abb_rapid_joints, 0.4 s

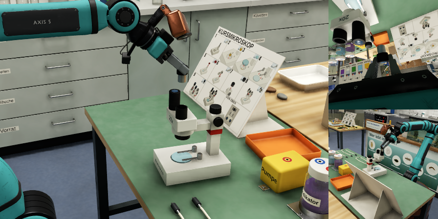R joints 27 -31 121 -7 43 10, 451 -222 290, 62 -41 -67, 56 83 1, 29. Camera -392 -940 685, 66 61 -43, 69 -73 1
MoveAbsJ [27.3,-30.6,120.5,-6.9,42.7,9.9], vmax, fine, tool0;
g_MoveTo 28.6;

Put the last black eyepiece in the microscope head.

MoveAbsJ [41.6,-33.0,122.4,-2.2,43.4,3.4], vmax, fine, tool0;
g_MoveTo 0.0;
